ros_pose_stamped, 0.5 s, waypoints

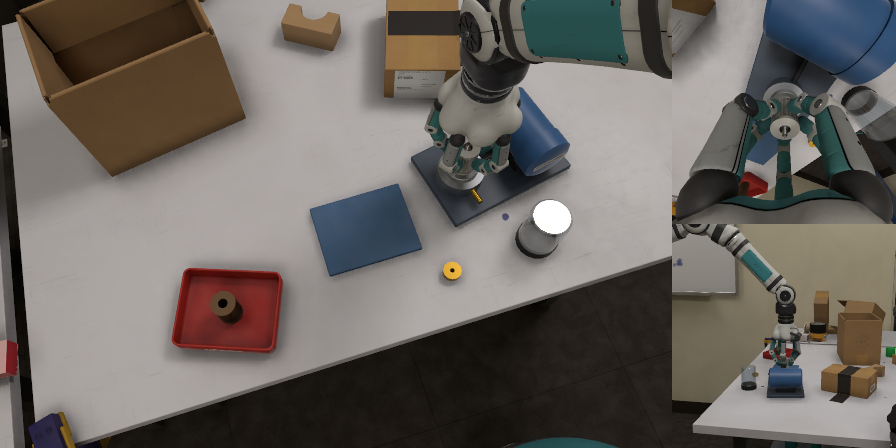R 703 -3 89, 0 0 -100, -91 41 0, 29, tips 0 -19 147, 19 -6 146, 13 20 147, -15 20 146, -21 -6 147. Camera 386 280 791, 38 -10 -92, -39 -92 -6
pose: {position: {x: 0.7026, y: -0.0029, z: 0.0886}, orientation: {x: 0.544, y: -0.839, z: 0.000, w: 0.002}}
gripper: {position: 0.0291}
thumb: {thumb_x: 0.0000, thumb_y: -0.0188, thumb_z: 0.1468}
index: {index_x: 0.0192, index_y: -0.0057, index_z: 0.1464}
middle: {middle_x: 0.0135, middle_y: 0.0196, middle_z: 0.1467}
ring: {ring_x: -0.0148, ring_y: 0.0202, ring_z: 0.1463}
little: {little_x: -0.0214, little_y: -0.0057, little_z: 0.1468}

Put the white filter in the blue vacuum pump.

pose: {position: {x: 0.7032, y: -0.0051, z: 0.0914}, orientation: {x: 0.539, y: -0.842, z: 0.001, w: 0.002}}
gripper: {position: 0.0332}
thumb: {thumb_x: 0.0000, thumb_y: -0.0208, thumb_z: 0.1471}
index: {index_x: 0.0214, index_y: -0.0068, index_z: 0.1467}
middle: {middle_x: 0.0145, middle_y: 0.0219, middle_z: 0.1472}
ring: {ring_x: -0.0161, ring_y: 0.0219, ring_z: 0.1459}
little: {little_x: -0.0235, little_y: -0.0067, little_z: 0.1473}
